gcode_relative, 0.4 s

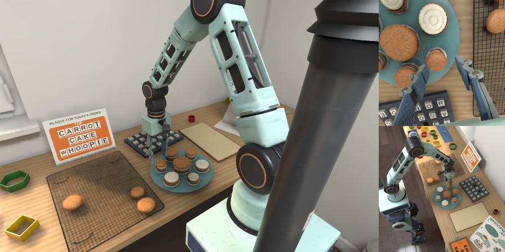R 481 25 94, 1 0 -100, -17 99 0, 56. Base. Camera -157 360 647, 69 -53 -50, -59 -80 3

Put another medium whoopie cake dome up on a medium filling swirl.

G91 G1 X2.6 Y83.3 Z19.3 A0.0 B-0.2 C2.7 S60.0
